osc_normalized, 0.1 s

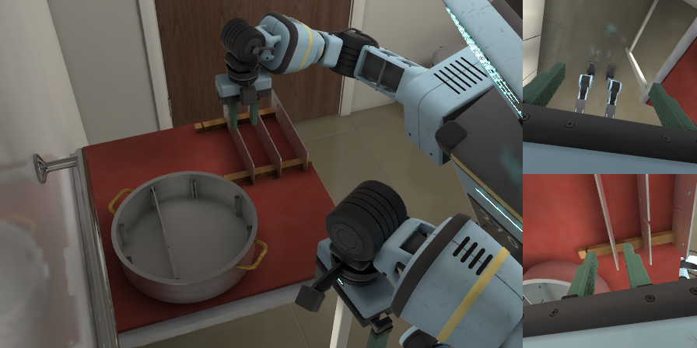R 364 -573 948, 2 0 -100, -99 17 -2, 34. L 498 14 1085, 0 0 -100, 0 -100 0, 110. Base. Camera 804 339 1805, -33 -62 -71, -88 47 0

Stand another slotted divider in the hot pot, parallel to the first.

[-0.081, -0.049, -0.008, 0.000, 0.000, 0.000, 0.38, 0.000, 0.000, 0.000, 0.000, 0.000, 0.000, -1.00, 0.000, 0.000, 0.000]
